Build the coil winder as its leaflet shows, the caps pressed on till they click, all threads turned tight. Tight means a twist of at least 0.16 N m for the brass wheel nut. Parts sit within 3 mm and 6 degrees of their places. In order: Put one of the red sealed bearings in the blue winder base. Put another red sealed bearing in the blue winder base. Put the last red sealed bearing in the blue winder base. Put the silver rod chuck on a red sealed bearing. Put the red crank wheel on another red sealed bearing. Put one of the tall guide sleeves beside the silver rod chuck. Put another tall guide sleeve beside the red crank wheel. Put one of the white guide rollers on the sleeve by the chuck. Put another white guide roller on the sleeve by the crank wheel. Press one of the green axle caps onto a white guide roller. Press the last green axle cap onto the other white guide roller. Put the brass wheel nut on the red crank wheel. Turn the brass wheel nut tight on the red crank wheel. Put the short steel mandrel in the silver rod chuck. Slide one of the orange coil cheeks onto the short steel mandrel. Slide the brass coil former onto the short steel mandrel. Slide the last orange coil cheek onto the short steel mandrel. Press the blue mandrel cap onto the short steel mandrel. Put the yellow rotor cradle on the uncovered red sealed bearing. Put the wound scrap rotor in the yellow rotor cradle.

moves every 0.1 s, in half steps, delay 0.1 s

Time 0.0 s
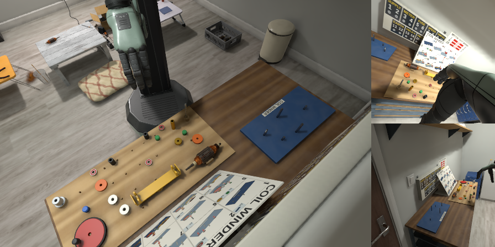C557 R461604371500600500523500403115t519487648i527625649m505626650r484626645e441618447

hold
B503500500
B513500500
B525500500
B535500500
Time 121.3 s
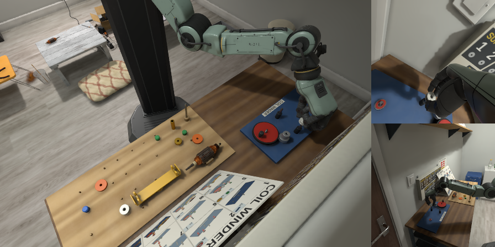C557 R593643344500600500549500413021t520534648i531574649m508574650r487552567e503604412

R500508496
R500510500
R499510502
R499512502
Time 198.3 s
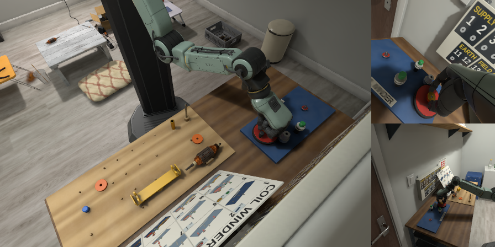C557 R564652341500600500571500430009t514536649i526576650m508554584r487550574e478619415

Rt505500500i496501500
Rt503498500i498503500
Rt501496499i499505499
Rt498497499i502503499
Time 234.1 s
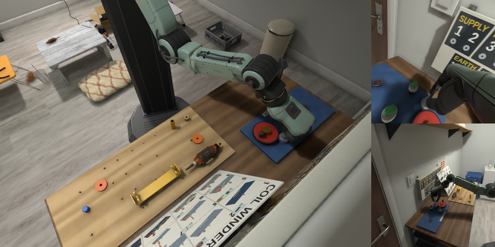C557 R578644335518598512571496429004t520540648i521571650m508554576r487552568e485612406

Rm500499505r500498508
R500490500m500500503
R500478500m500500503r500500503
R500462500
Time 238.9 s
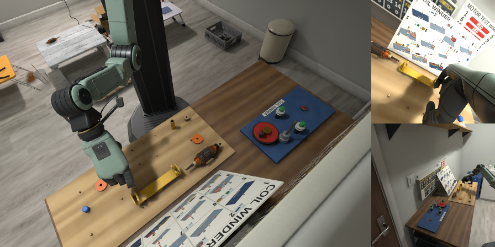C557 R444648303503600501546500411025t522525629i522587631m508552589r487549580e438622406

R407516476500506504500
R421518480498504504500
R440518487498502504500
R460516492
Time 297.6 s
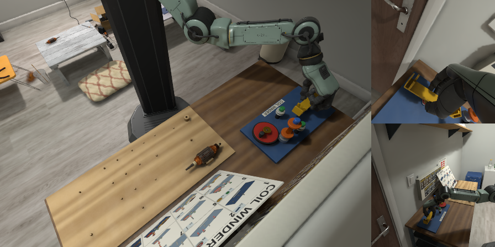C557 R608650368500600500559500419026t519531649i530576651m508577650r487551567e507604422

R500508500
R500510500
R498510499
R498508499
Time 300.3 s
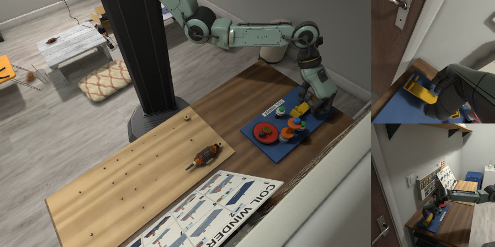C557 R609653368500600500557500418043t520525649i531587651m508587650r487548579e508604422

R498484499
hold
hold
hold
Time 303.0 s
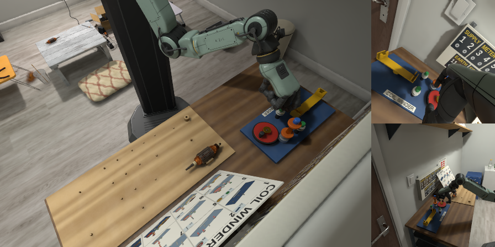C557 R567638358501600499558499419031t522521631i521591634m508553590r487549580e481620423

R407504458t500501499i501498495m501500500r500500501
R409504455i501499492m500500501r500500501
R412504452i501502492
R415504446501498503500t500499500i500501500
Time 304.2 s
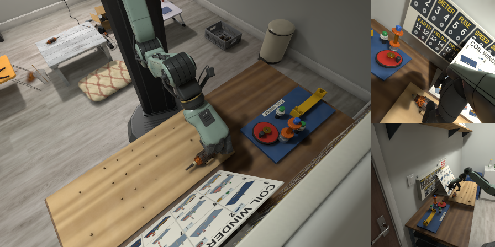C557 R512643323500600501560500420026t522525629i522588631m508553590r487548580e459624414

R490516493
R498506499
hold
hold
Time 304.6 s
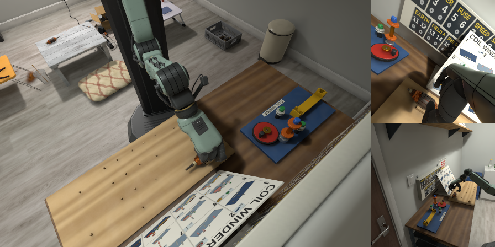C557 R509647320500600500560500420026t522525629i522588631m508553590r487548580e457624414

R500498500500498500500
hold
R500512500
R500536500500502500500
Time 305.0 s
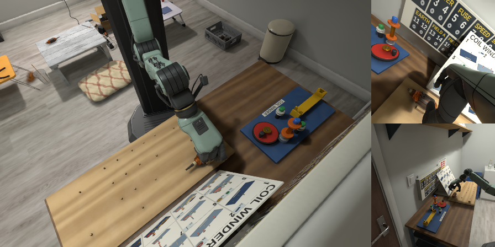C557 R509647320500600500560500420026t522525629i522588631m508553590r487548580e457624414

R499550502
R499546502498502499500
R499536502
R499526502
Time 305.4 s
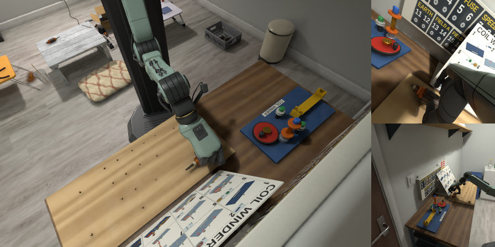C557 R509656320500600500559500420026t522525629i522588631m508553590r487548580e456625417

R500516500
R500508500
hold
hold
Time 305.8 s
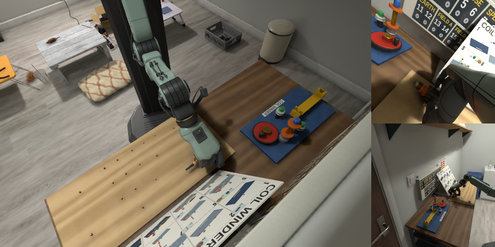C557 R509660320500600500559500419026t522525629i522588631m508553589r487548580e455626418

Rt500504500i501496500
Rt500505500i501495500
Ri501495500
Rt500503500i500495500
Rt500497500i500495500
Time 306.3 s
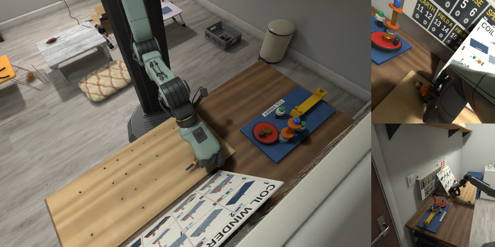C557 R509660320500600500559500419020t522529629i523583631m508553589r487548580e455626419

Rt500501499i500497499
Rt501509497i502491496m500500497r500501497
Rt502517494i503486493m500500496r500500496
Rt502518494i503484493
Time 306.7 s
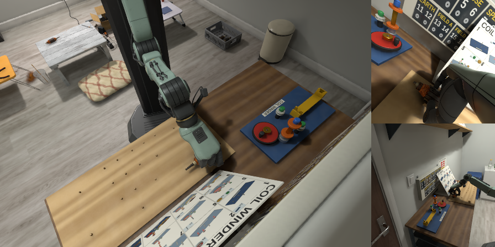C557 R509660320500600500559500419019t522528629i523581630m508553589r487549579e455626419

Rt501519493i503482492m500500496r500500497
R502498501m500500496r500500497
R503490499m500500496r500500497
R501480498m500500496r500501497
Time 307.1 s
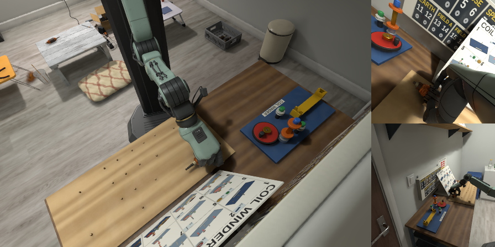C557 R509660321500600500559500419018t522529629i524581631m508553583r487549574e455626419

R501468498t502519492m500500496r500501497
R509462509
R526460524i503482491m501501497r500501497
R546464539
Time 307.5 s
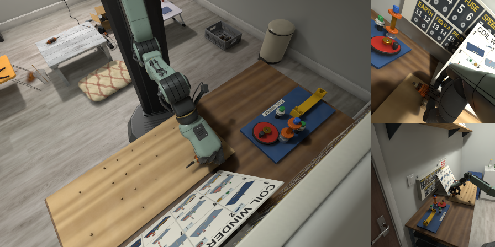C557 R510655321500600500559500419018t523529630i524581631m508553578r487550571e456626418

R564470557
R575474566501500498500r500501499
R578478568
R579478566503498499500
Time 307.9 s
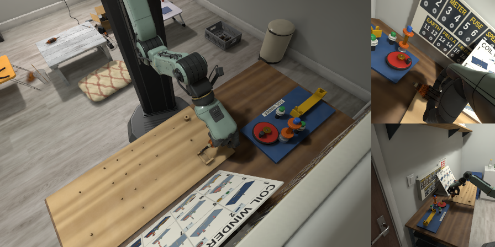C557 R521649331500600499559499419019t523529630i524581631m509554576r487550568e460626421

R581480563
R586480556
R590480553502500496500
R591478550
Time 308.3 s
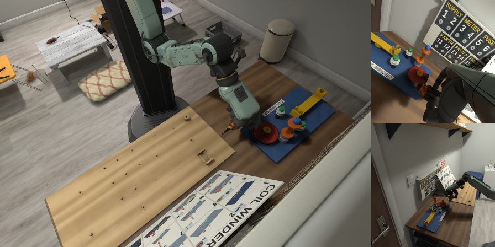C557 R542644347501600500560500420019t523529630i524581631m509554576r487551568e466625424

R591480545504498497500
R594480540
R597480539
R598480535501500498500
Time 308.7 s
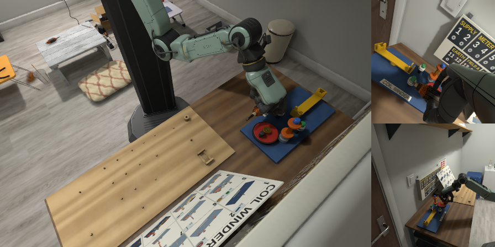C557 R563641357502600502560500420019t523529630i524581631m509554576r487551568e478622423

R598480531502500496500
R597480528
R599482525
R599490525
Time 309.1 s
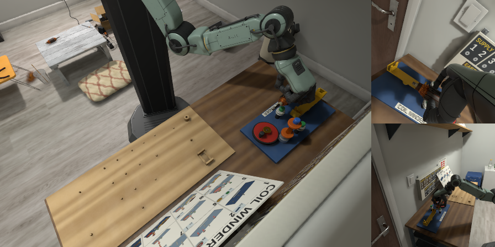C557 R585637364503600503560501420019t523529630i524581631m509554576r487551568e492614421

R598504522500498496500
R580520518
R552532511
R526536506
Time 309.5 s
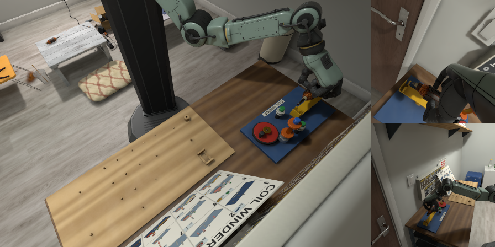C557 R607639369503600504561501421019t523529630i524581631m509554576r487551568e506605421

R510532502
R500520500
R496506498
hold
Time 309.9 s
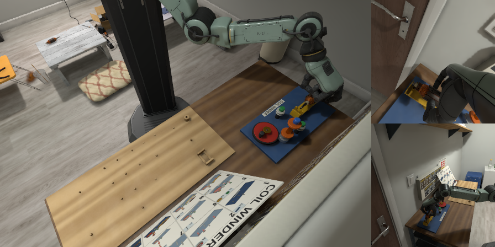C557 R611646370504600503561500421019t523529630i524581631m509554576r487551568e508604422

R498496499
hold
R500498500
R500502500501498498500
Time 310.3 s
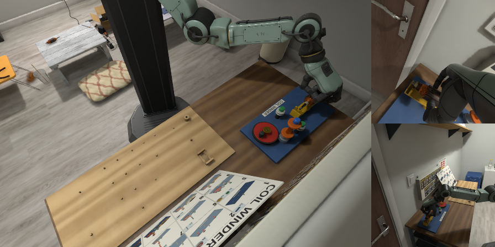C557 R610647370505600503561500421019t523529630i524581631m509554576r487551568e507604422

R500504500
R497504501
R497504501
R497504501
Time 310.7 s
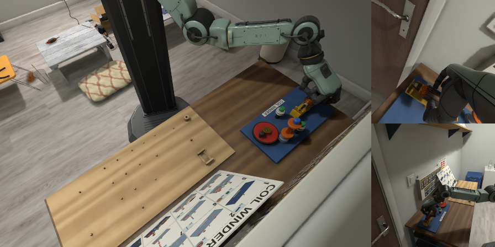C557 R610649370505600504561500421019t523529630i524581631m509554576r487551568e507605422

R498504499
R498506499
R498506499
R498504499
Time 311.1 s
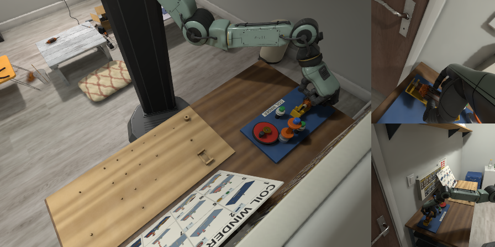C557 R610650370505600504561500421019t523529630i524581631m509554576r487551568e506605422

R498502499
hold
R497498501
hold
hold
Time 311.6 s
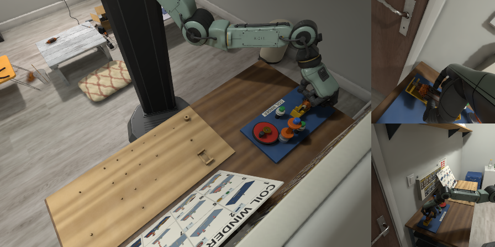C557 R610651370505600504561500421019t523529630i524581631m509554576r487551568e506605422

R497500501t501510496i501490496
Rt500499500i500499500
Ri500501500
hold
R500502500t500499500i500501500
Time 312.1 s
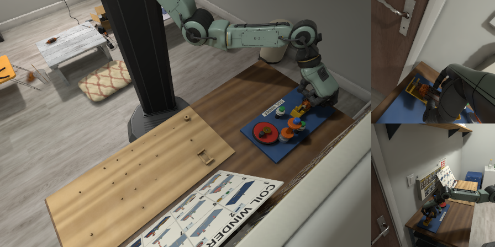C557 R610651370505600504561500421020t523529630i524582631m509554576r487551568e506605422

Rt500498500i500501500
Rt500494501i500505499m500500501r500500501
Rt499495499i498507499m500499506r500498505
Rt499498499i498505499m499500507r500497508
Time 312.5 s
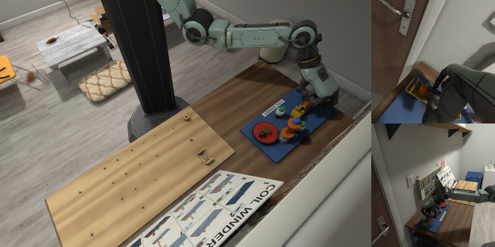C557 R610652370505600504561500421026t523524630i524586631m509554577r487551568e506605422

Ri499501500m499500507r500498508
R500492500t500501500m499500507r500499506
R500480500t500501500i500499500m500499506
R500466500r500500502
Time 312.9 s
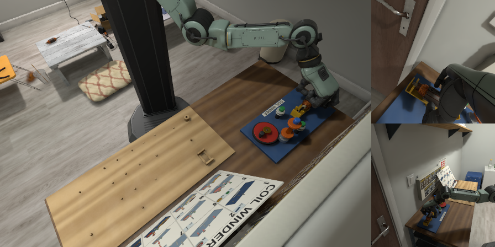C557 R610650370505600504561500421028t522524629i523588631m508553587r487548578e506605422

R500454500
R491440505499500502500
R473426516498500504500
R457422526497500505500
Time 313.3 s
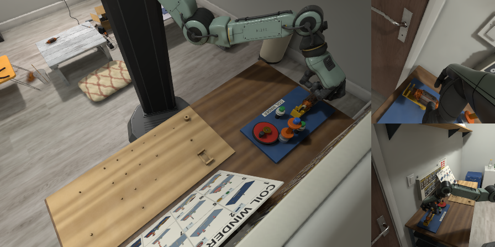C557 R609641370505600503561499421027t522524629i522588630m508552589r487548579e507604421

R448424531497500507500
R451436530497500507500
R458454524
R471476515500500504500
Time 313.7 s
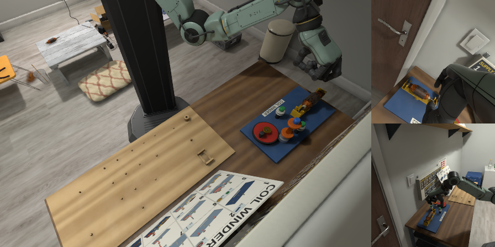C557 R598623377502600500561499421027t522524629i522588630m508552589r487548579e504607424

R488492507
hold
hold
hold
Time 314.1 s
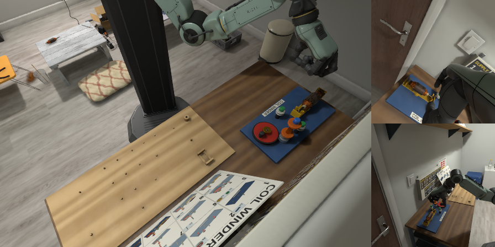C557 R595621379501600500561500421027t522524629i522588630m508552589r487548579e503608425

hold
hold
hold
hold
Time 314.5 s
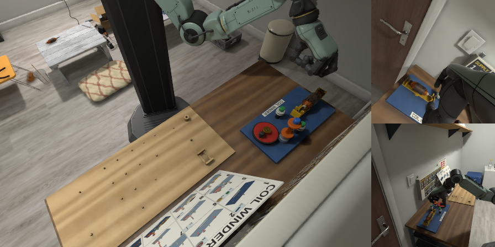C557 R595621378500600500561500421027t522524629i522588630m508552589r487548579e503608425

hold
hold
hold
hold
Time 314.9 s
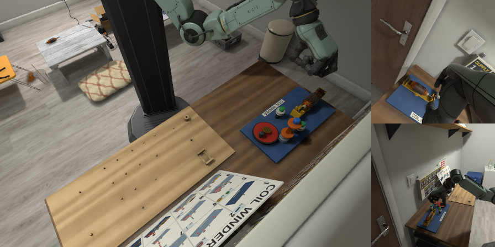C557 R595621378500600500561500421027t522524629i522588630m508552589r487548579e503608425

done
